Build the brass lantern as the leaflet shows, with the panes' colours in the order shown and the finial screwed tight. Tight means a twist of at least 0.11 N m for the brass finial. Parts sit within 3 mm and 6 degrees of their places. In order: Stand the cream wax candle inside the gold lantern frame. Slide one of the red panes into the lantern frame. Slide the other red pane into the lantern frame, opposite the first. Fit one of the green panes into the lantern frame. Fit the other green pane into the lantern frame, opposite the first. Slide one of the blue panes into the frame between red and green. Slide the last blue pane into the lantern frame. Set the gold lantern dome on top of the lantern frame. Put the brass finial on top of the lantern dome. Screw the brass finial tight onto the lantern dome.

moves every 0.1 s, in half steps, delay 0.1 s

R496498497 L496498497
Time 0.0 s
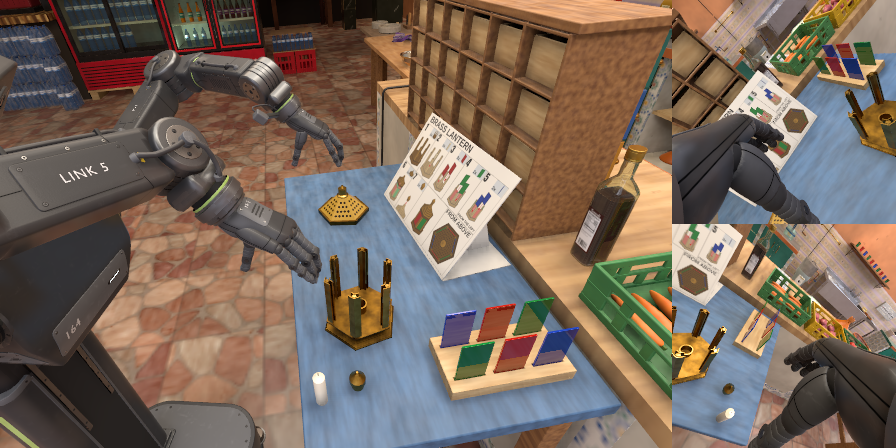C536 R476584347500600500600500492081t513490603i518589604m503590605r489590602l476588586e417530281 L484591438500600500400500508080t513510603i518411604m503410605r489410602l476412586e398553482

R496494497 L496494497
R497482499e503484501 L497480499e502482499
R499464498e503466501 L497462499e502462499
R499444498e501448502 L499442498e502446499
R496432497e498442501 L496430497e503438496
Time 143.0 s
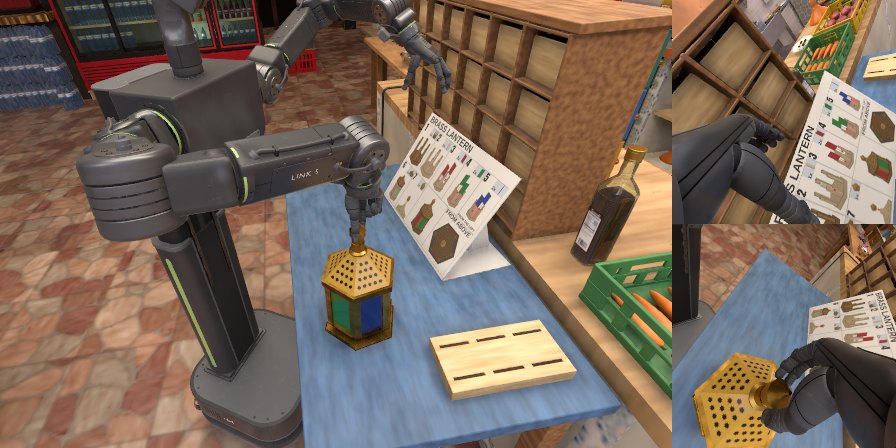C536 R504603389502597477492523597035t513515605i520563605m505563606r492535554l481534549e446545342 L552570489500600500408500539080t513510603i518411604m503410605r489410602l476412586e483531558

R496498500500420500500r500499502l501499501
hold
Rr500499501
R496498497
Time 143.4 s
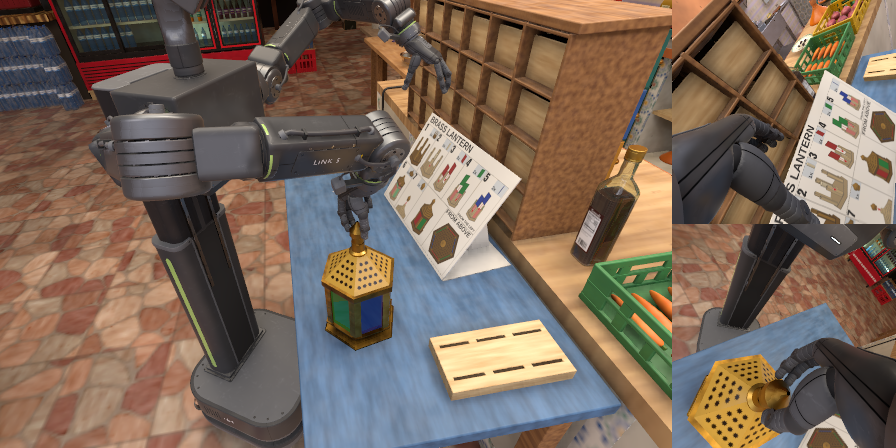C536 R505603390512597481451522584035t513515605i520563605m505563606r492534556l482533550e450539346 L552570489500600500408500539080t513510603i518411604m503410605r489410602l476412586e483531558

hold
Rt500503500i500497500m500497500
R497500499500506500500t500506500i500495500m500494500
R497500499500514500500t500504499i499498499m500498499
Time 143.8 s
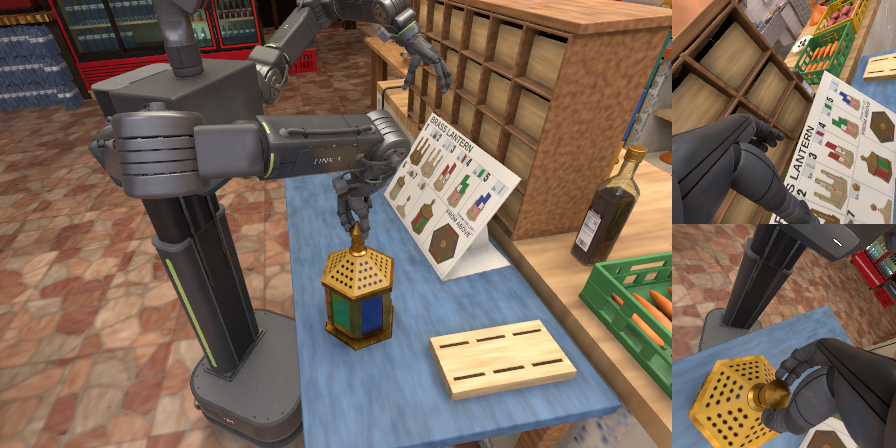C536 R504602390511597480450523584032t513516605i520561605m505562606r492534556l482533550e450539347 L552570489500600500408500539080t513510603i518411604m503410605r489410602l476412586e483531558

R497500499500534500500t501514497i499494499m500495498r500500498l500500499e488492495
R498498501500556500500t502525492i498489497m500490496l500500498
R500498500500590500500t504533487i498484495m500486494r500500497l501500498e467478486
R501498502500618500500t505533487l501500498
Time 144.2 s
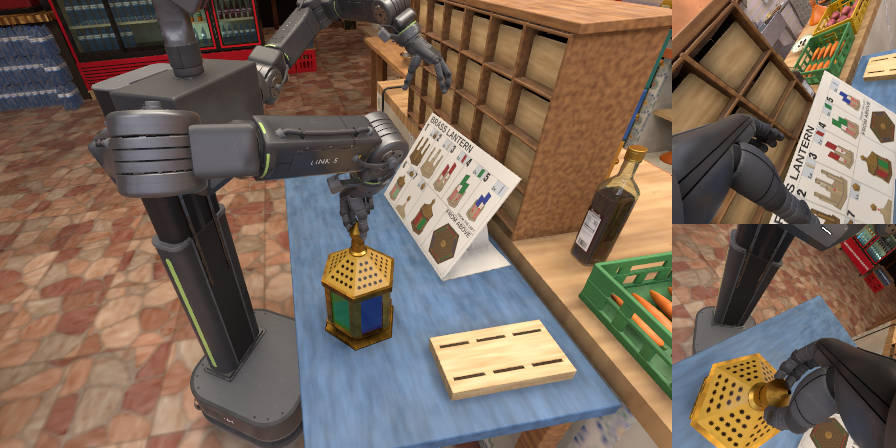C536 R505603390507597478469523592026t512520604i520559605m505558604r492534554l482533548e447538345 L552570489500600500408500539080t513510603i518411604m503410605r489410602l476412586e483531558

R502498499501638497500i498483495m499486495r500500498l501500498e450472479
R502498499501646497500t504530488i498484495r500500498l500500498e450470484
R502498499501648497500t504526491i498488497m500489497r500500498l500500498e456478485
R502498499502640499500t503521494i499490498m500492498r500500498l500500498e466482491
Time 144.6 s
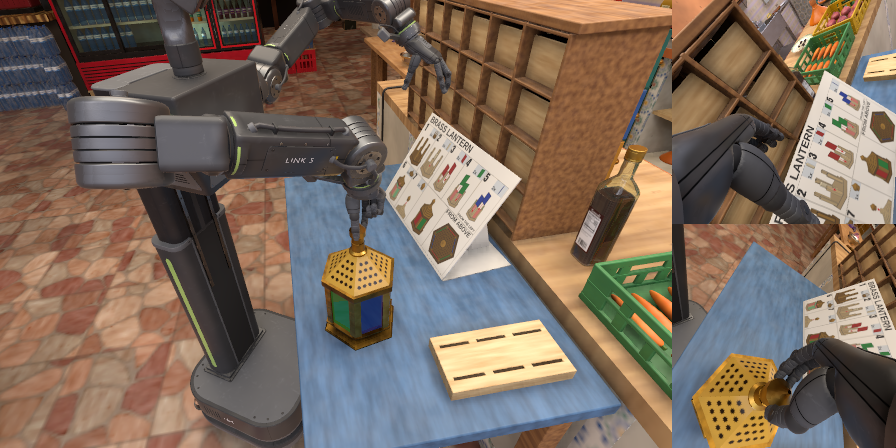C536 R505603389490597479540523588025t512520604i520558605m504557604r492533551l483533546e439533342 L551570489500600500408500539080t513510603i518411604m503410605r489410602l476412586e483531558

R500498500502602499500t503516496i499493498m500494498r500500498
Rt503512498i499495499m500496499r500500498l500501499
R498498501499522498500t503509498i499496499m500497499r500501498l500501499
R496498502499506498500t503508499i499497500m500498500
